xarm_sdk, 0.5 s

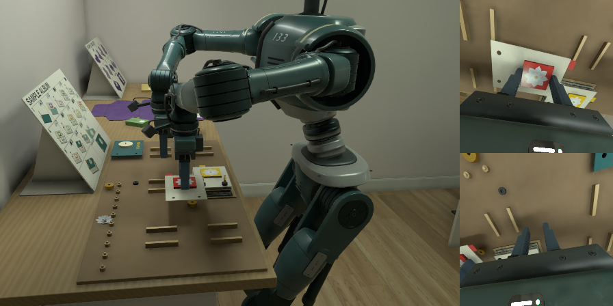R 401 -102 82, 0 1 -100, -2 -100 -1, 28. L 355 110 89, 0 0 -100, -1 -100 0, 55. Base. Camera 414 1057 527, -17 -92 -36, -99 17 3
right.set_servo_cartesian([401.1, -101.5, 81.8, -179.7, 0.1, -1.4])
right.set_gripper_position(213)
left.set_servo_cartesian([355.5, 109.6, 89.0, 179.9, -0.2, -0.6])
left.set_gripper_position(427)
base.move(0.0, 0.0, 0.0)

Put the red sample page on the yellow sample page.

right.set_servo_cartesian([471.2, -168.5, 74.9, -179.8, -0.1, -1.4])
left.set_servo_cartesian([309.1, 6.0, 94.3, 179.3, 0.2, -1.0])
left.set_gripper_position(397)
